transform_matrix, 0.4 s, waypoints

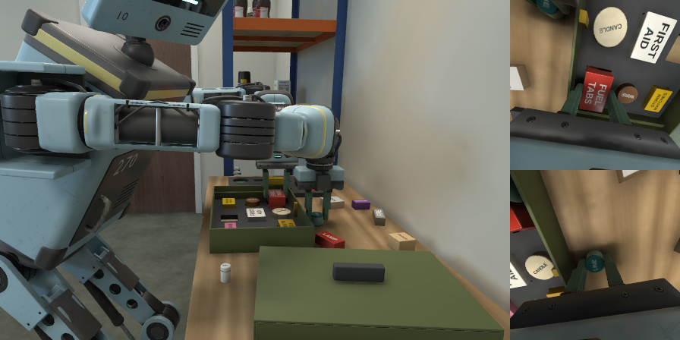R 546 64 26, 0 1 -100, 98 22 0, 31. L 437 157 49, 0 0 -100, -98 -20 0, 43. Base. Camera 491 -792 341, -11 97 -23, 99 12 1
right matrix: -0.222 0.975 0.002 0.546 0.975 0.222 0.006 0.064 0.005 0.004 -1.000 0.026; gripper: 0.031
left matrix: 0.200 -0.980 0.000 0.437 -0.980 -0.200 0.001 0.157 -0.001 0.000 -1.000 0.049; gripper: 0.043
base: 0.000 0.000 0.000

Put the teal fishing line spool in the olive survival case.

right matrix: -0.222 0.975 0.003 0.546 0.975 0.222 0.006 0.063 0.006 0.005 -1.000 0.028; gripper: 0.029
left matrix: 0.203 -0.979 0.000 0.437 -0.979 -0.203 0.001 0.157 -0.001 0.000 -1.000 0.047; gripper: 0.041
